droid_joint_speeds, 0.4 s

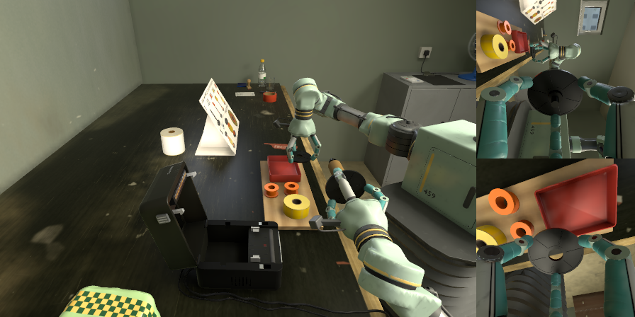R joints 88 84 -60 127 -132 147 -36, 305 -414 951, 0 0 -100, -92 -39 0, 80, tips 0 -48 146, 42 24 146, -42 25 146. L joints 61 26 -39 100 -68 78 -39, 421 -25 1080, -37 -93 0, 47 -19 86, 80, tips 0 47 146, 42 -24 146, -42 -25 146. Torso joints 236. Base. Camera 824 402 1456, -28 -83 -48, -94 33 -1

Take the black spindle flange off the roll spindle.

[-0.39, 0.14, -0.05, 0.10, 0.22, -0.68, 0.37, 0.54, 0.000, 0.000, 0.000, 0.000, 0.000, 0.000, 0.000, 0.000, 0.000, 0.00, 0.00, 0.00, 0.00, 0.00, 0.00, 0.00, 0.54, 0.000, 0.000, 0.000, 0.000, 0.000, 0.000, 0.000, 0.000, 0.000, 0.000, 0.000, 0.000, 0.000]
